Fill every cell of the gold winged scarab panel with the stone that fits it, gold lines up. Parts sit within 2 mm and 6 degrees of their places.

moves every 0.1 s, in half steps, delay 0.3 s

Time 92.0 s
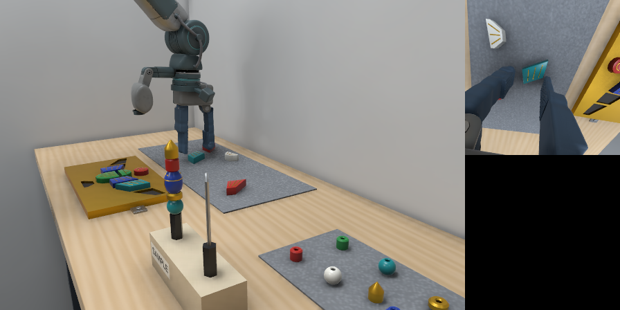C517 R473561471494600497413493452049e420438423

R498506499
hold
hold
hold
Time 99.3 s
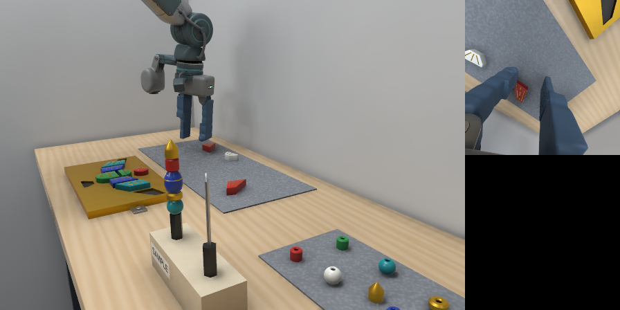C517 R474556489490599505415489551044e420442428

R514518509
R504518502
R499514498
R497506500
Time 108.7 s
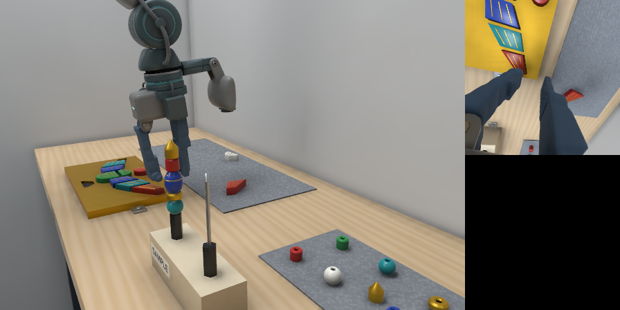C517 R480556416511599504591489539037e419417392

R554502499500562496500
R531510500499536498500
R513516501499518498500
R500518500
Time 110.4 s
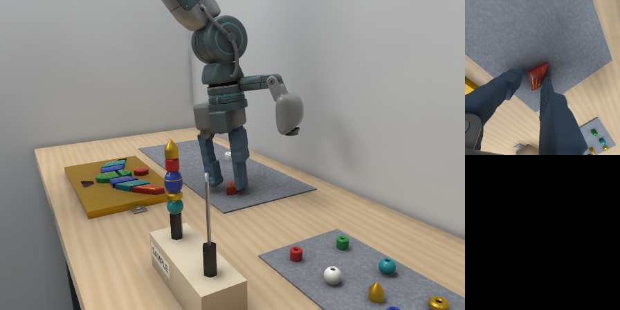C517 R503563416512599495590487458037e432432396

hold
R498496501500500500485
hold
hold
hold
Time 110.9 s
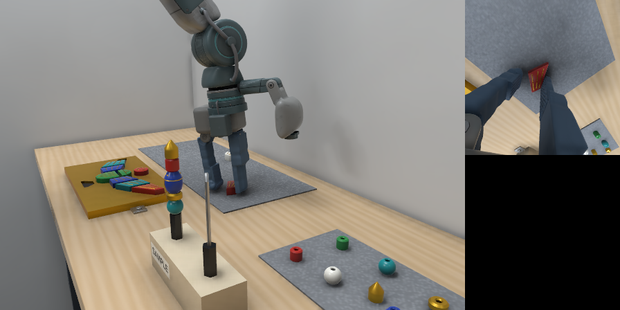C517 R503564416512599495590487458037e433432396

hold
hold
R497498499499500498495
hold
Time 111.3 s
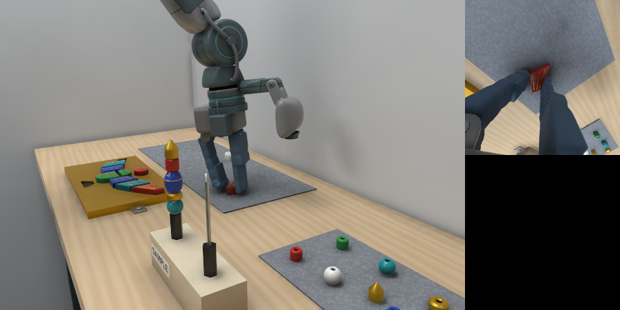C517 R503564416512599495590487458025e433433396

hold
R496490500
R496482500500498500500
R491472504500488500500
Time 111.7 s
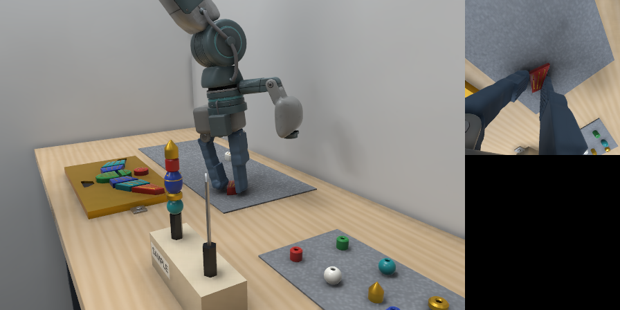C517 R503564416512599495590487458025e433432396

R481468511500474500500
R465464524500450500500
R450466536500428500500
R434478547500406500500
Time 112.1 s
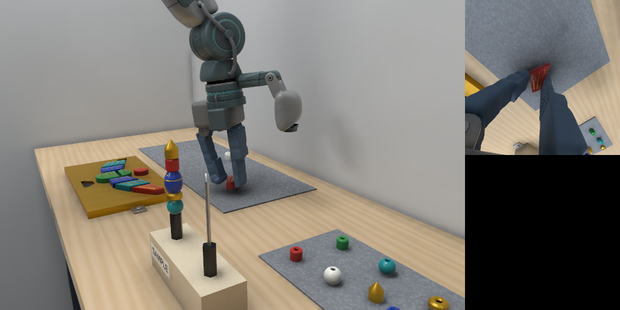C517 R502560417513599496593487465025e430429395

R422488556500392502500
R417494560502386502500
R415496561502386500500
R414498559502386501500
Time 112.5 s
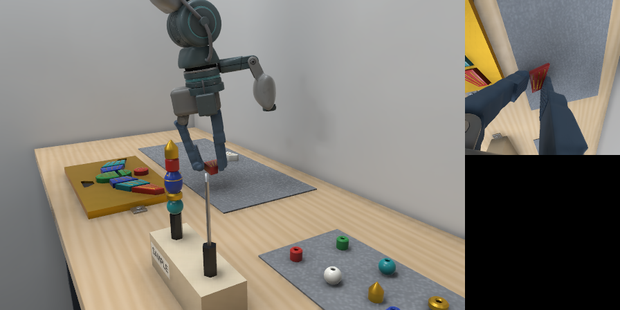C517 R492556425514599502598486515025e424424396

R413496560502384501500
R412498560503384503500
R411498558502384503500
R412498559501386502500
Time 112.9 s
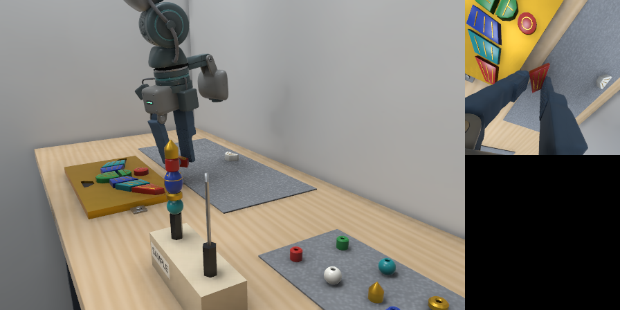C517 R473556438507599511549487586025e416418401

R412498557502386502500
R413498558502384502500
R414498555501384502500
R418498554501388503500
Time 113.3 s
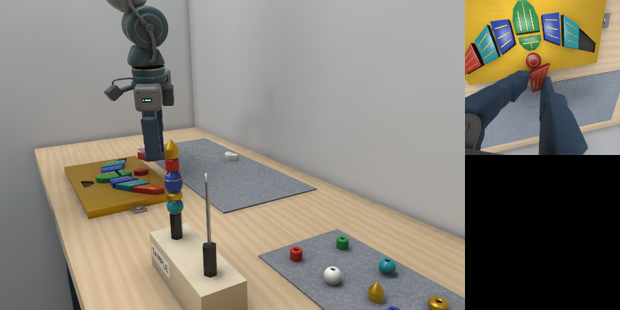C517 R458556449498599513482487598025e412417405

R424498549500394503500
R440502537501412502500
R455506526501434502500
R473514514500460500500
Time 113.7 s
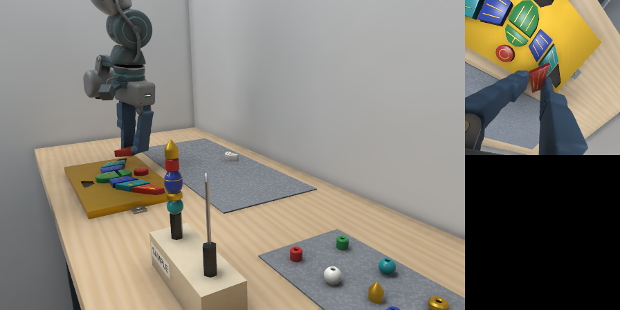C517 R440556461488599506413487548025e405418415

R488520508500480500500
R496522501
R500516498
hold
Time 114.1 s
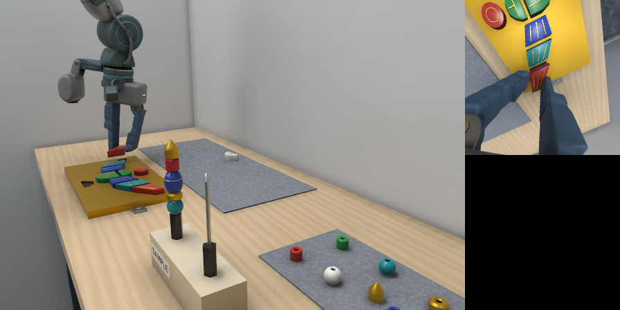C517 R433559465487599501402487517025e403420420

hold
hold
hold
hold
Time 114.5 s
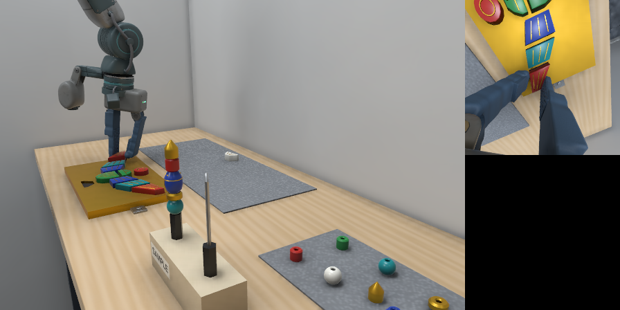C517 R433561465486599502402486517025e404422421

R500498498
R501498496
hold
R500498498
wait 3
R498498500
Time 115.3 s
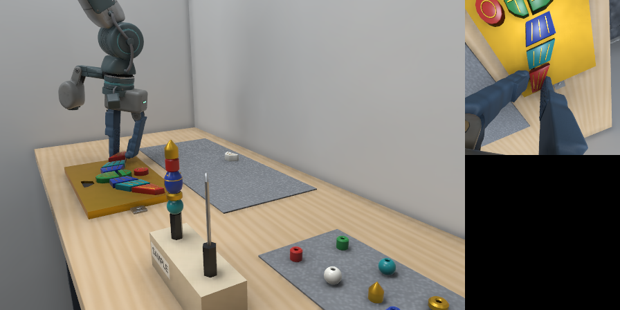C517 R434561465486599502402486517025e404422421

R498500502502500500500
R498502500
R498504498
R500504498
R500504500
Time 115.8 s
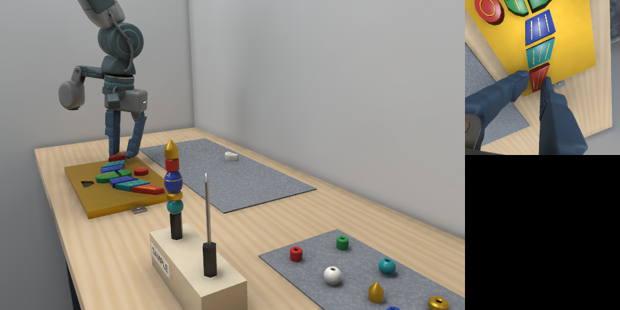C517 R434561465486599502402486517025e404422421

R500504498
hold
R500500498
hold
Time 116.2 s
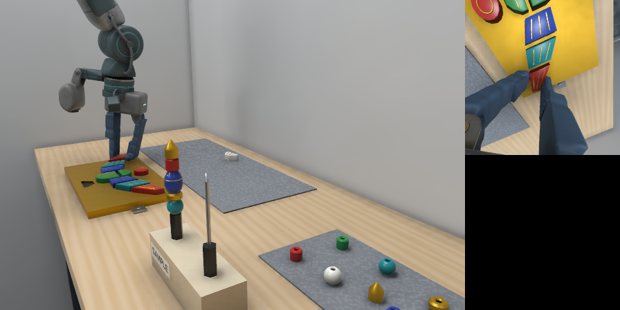C517 R434563465486599502402486517025e405423421

hold
R498498498500500500510
R498498498500500500506
hold
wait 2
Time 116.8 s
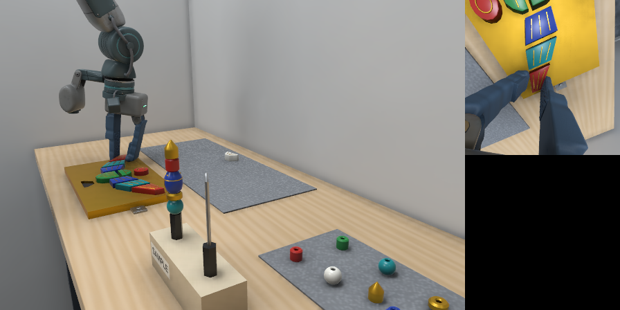C517 R434563465486599502402486517025e405423421

hold
R500498500
hold
hold
hold
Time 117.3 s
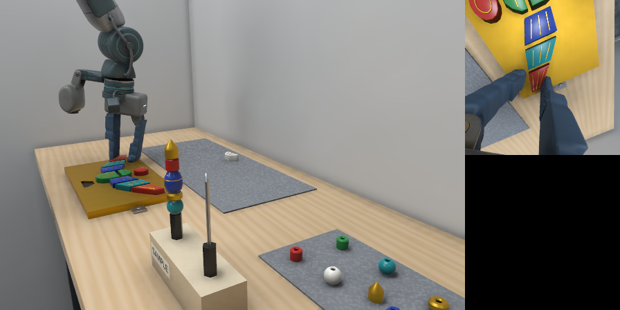C517 R434563465486599502402486517031e405423421

hold
R498492498500500500516
R496484499
R496476499
R498470498
R510470500500504500500
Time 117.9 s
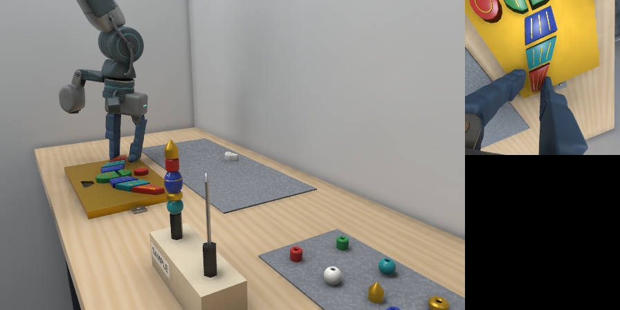C517 R434563466486599502402486517031e405423421

R529474503500508500500
R558484505500518500500
R586494511500528498500
R614498514499536496500
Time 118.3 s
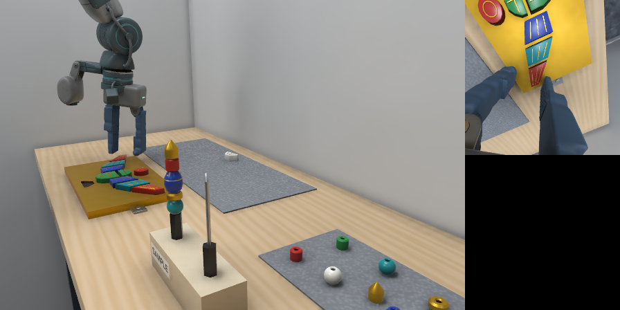C517 R435557466487599503403486519047e404420419

R633500518498540494500
R646498518500542494500
R647498518499544494500
R641498516499542494500
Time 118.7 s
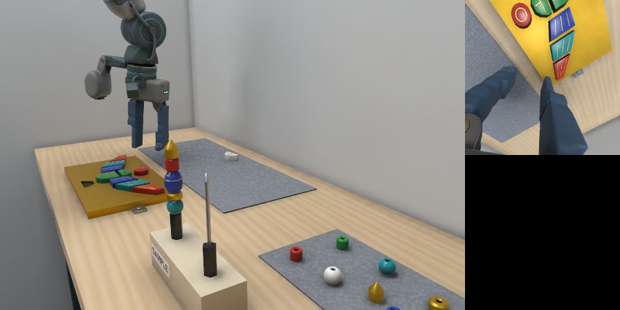C517 R450556468488599504407487534047e410424419

R628500516497540495500
R604502514499534496500
R576504510499526496500
R542510506499514496500
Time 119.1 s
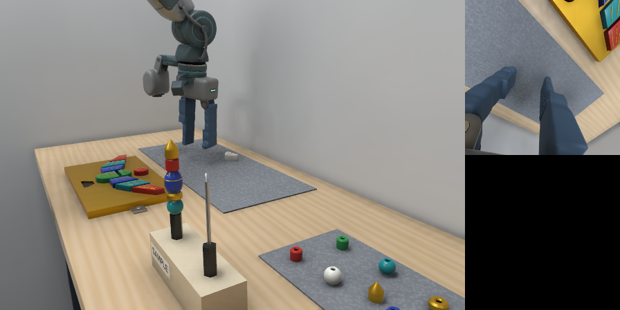C517 R479556471492600506421490560047e423437419

R517516502500506497500
R503518500
R500514500
hold
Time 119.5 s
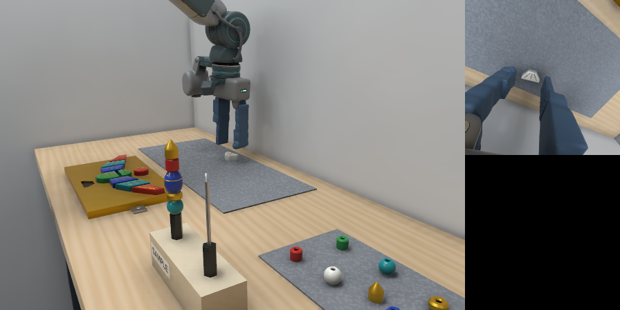C517 R496558474495600505434493574047e431449421

hold
hold
hold
hold
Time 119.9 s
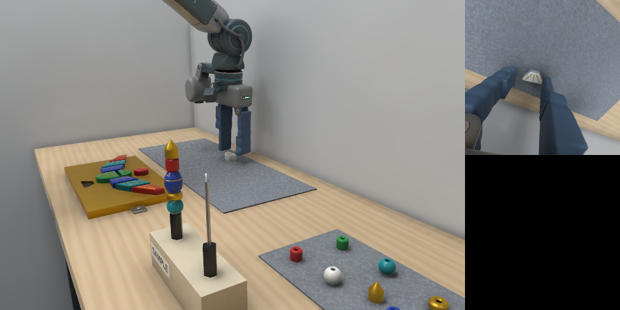C517 R497561474495600506434493575047e432451421

R497498500
R494498500
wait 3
R497500500
R496504499
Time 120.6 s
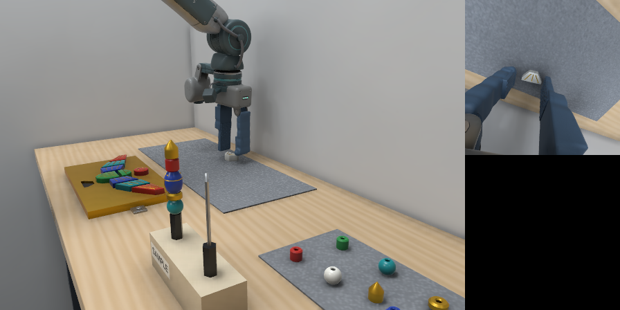C517 R496561474496600506434493575047e432450421

R496510499
R496512499
R498510499
R498504499
R498500499
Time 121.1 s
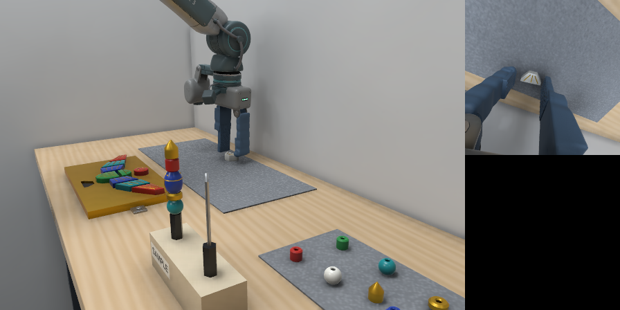C517 R496562474495600506434493575047e432451421

hold
hold
R497498500500502500486
hold
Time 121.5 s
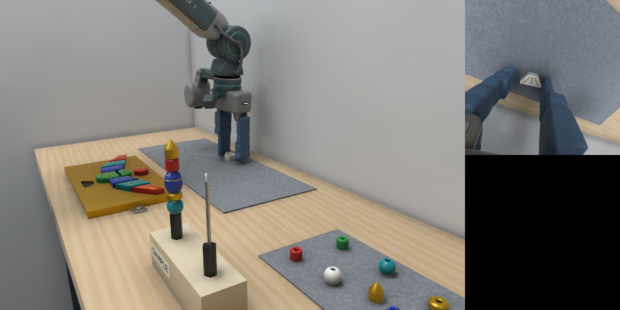C517 R496564474495600506434493575047e432452422

hold
hold
R498496499500500500493
hold
hold
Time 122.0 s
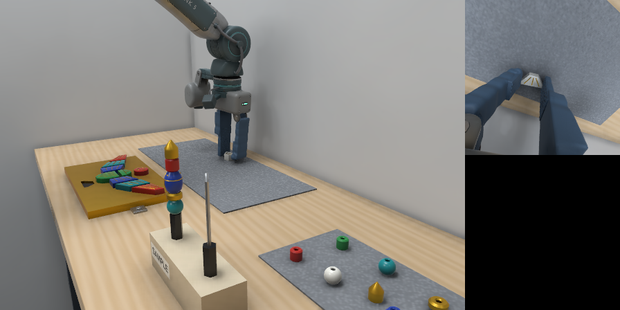C517 R496564474495600506434493575037e432452422

hold
R497490500
R496482499501498498500
R490472494501488498500
R479466484500474500500
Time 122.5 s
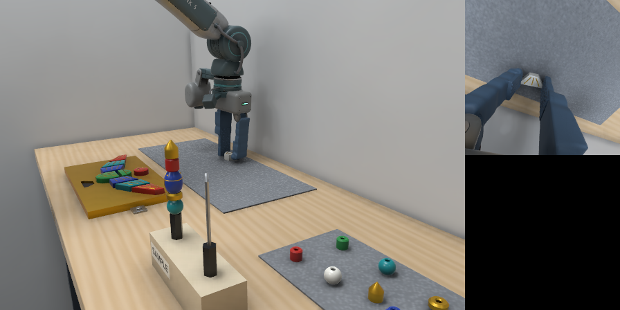C517 R496564474495600506434493575036e432452422

R462464471500452500500
R445468458500430500500
R426478444500408500500
R415488437498396501500
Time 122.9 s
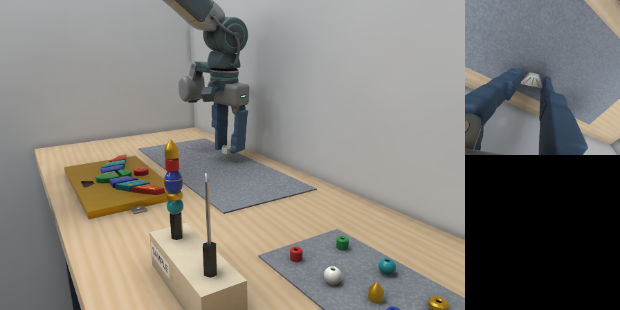C517 R494559472495600506426493567036e431448420

R408494431499390503500
R409496430498388502500
R408496427498388502500
R409496428498388500500
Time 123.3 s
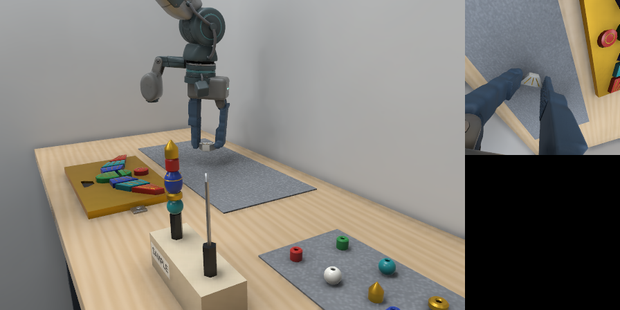C517 R479556461493600502401493509036e424435416

R408498429498388499500
R410498430499388502500
R411498430499390501500
R413496431498390501500
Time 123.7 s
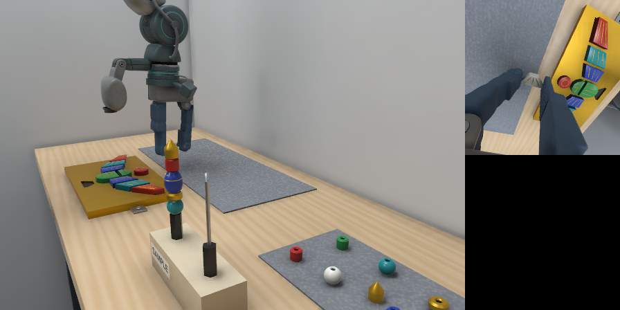C517 R462555447495600496423493436036e415423411

R414496434500392500500
R420496439500396500500
R435502451500414500500
R453508464498436500500
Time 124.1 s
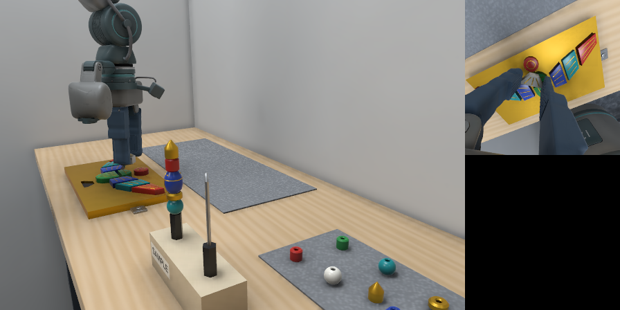C517 R444556433499600493490493401036e405413405

R473516479498462499500
R487520490500482500500
R496520496
R498516499
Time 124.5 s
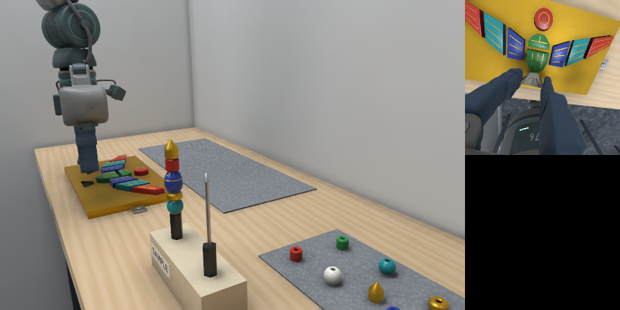C517 R432557424504600493546492411036e398408402

R498508499500500500500
hold
hold
hold
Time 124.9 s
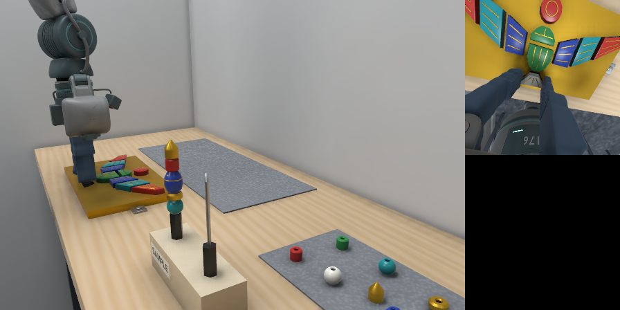C517 R432561423504600493548492412036e400410404

hold
hold
R499498497
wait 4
R498500499
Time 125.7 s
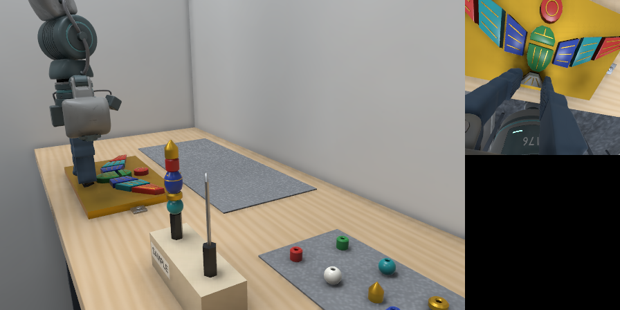C517 R432561423504600493548492412036e400410403

R498504499
R498504499
R498504499
R498504499
R498504499
R498502499
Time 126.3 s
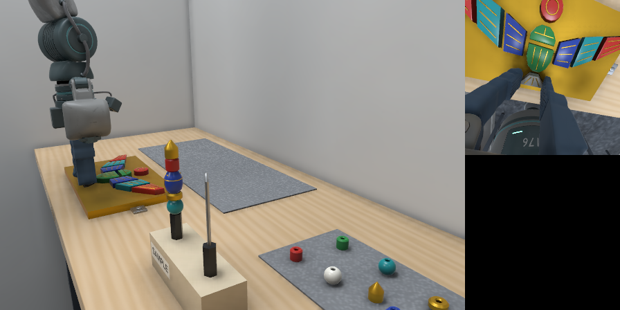C517 R432562423504600493548492412036e401410404

R498500499
hold
hold
R498498499500500500510
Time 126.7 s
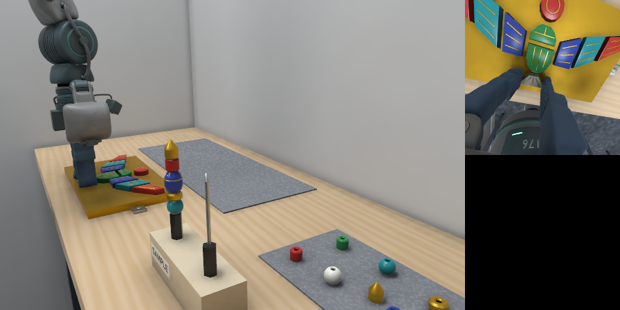C517 R432563423504600493548492412036e402411405

R498498499500500500505
hold
hold
hold
hold
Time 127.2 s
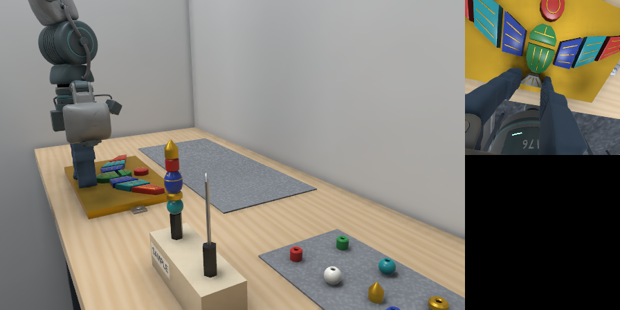C517 R432563423504600493548492412046e402411405

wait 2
R499488497500500500518
R500474496
R500454496
R498438499
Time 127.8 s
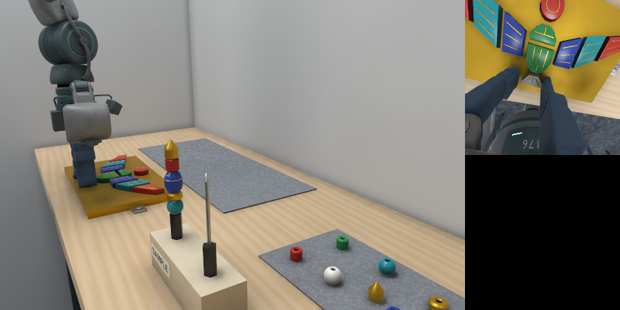C517 R432563423504600493548492412041e402411405

R500424509
R499416522502500501500
R500416546504500502500
R502420564507500504500
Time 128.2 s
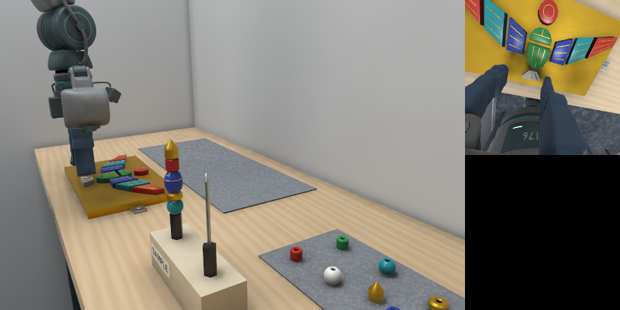C517 R432556423504600493548492412059e397406400

R500434575507500504500
R501446573509500505500
R499468556
R501482537505500503500
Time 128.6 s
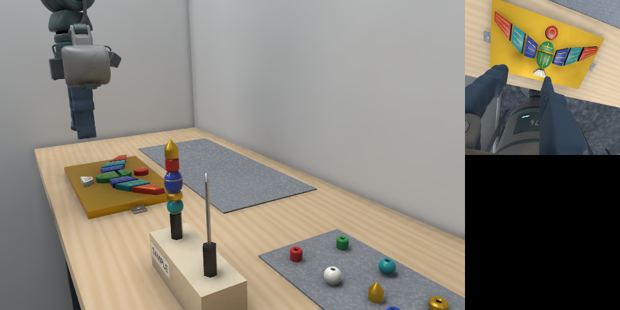C517 R432539431503600496548495412059e386401394

R499494515
hold
R498500499
hold
